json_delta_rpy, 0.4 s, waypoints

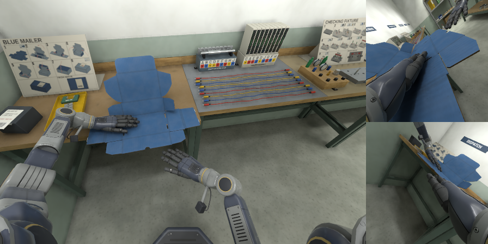R 379 19 778, 26 36 -89, 53 72 45, 29, tips 56 104 74, 27 143 97, 4 153 102, -17 145 98, -39 121 88. L 565 308 806, 9 -35 -93, -23 90 -36, 29, tips 56 -104 74, 27 -143 97, 4 -154 102, -18 -145 97, -40 -124 85. Base. Head 0 48. Camera 112 1 1405, 67 0 -75, 0 -100 0

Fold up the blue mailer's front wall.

{"right": {"position": {"x": 8.0, "y": 90.3, "z": -28.1}, "rotation": {"roll": 2.6, "pitch": -2.1, "yaw": -1.2}, "grip": 0.30, "thumb": {"thumb_x": 0.1, "thumb_y": 0.2, "thumb_z": 0.2}, "index": {"index_x": 0.4, "index_y": -0.2, "index_z": 0.1}, "middle": {"middle_x": -0.4, "middle_y": -0.5, "middle_z": 0.5}, "ring": {"ring_x": 0.0, "ring_y": 0.0, "ring_z": -0.1}, "little": {"little_x": -0.5, "little_y": 2.2, "little_z": -3.0}}, "left": {"position": {"x": -1.3, "y": -0.1, "z": -14.5}, "rotation": {"roll": 0.2, "pitch": -0.1, "yaw": -0.2}, "grip": 0.30, "thumb": {"thumb_x": -0.1, "thumb_y": 0.0, "thumb_z": 0.0}, "index": {"index_x": 0.0, "index_y": -0.3, "index_z": -0.9}, "middle": {"middle_x": 0.0, "middle_y": 0.1, "middle_z": -0.5}, "ring": {"ring_x": 0.2, "ring_y": 0.3, "ring_z": 0.2}, "little": {"little_x": -0.1, "little_y": -0.1, "little_z": -0.5}}, "base": {"forward": 0.0, "left": -0.1, "turn_left": 0.0}, "head": {"pan": 0.0, "tilt": -0.1}}
